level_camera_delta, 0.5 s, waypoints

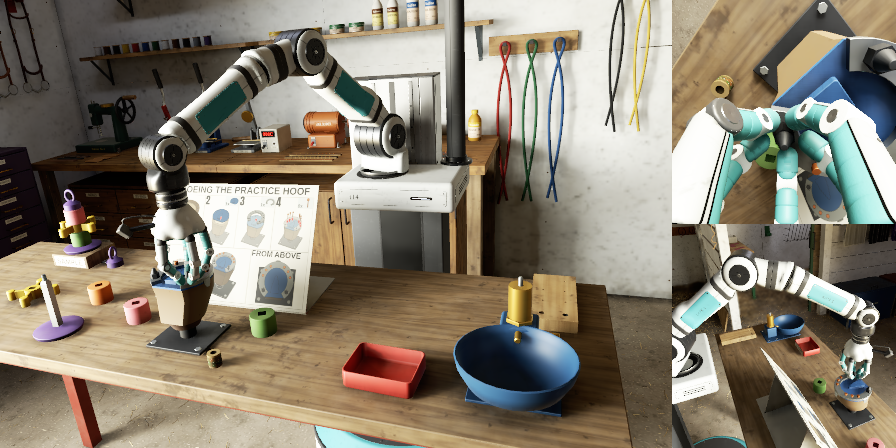R -342 433 998, 1 100 0, 51 0 86, 23, tips 0 -19 146, 17 -8 147, 13 14 146, -9 18 146, -18 -8 146. Base. Camera 596, -3 33 94, 100 9 0

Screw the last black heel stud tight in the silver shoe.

R500491500500500500501t500500500i502502500m498502500r498499500l499501500 B500500500
